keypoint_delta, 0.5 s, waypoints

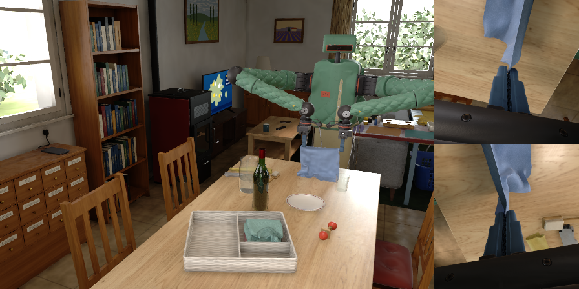R 507 630 2017, -1 100 -2, -38 -2 -92, 2. L 701 631 1937, -1 100 -2, 38 2 92, 2. Base. Camera 811, 0 30 95, 100 0 0

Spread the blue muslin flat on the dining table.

R529562570489501476492498484 L528562570491500476495497485
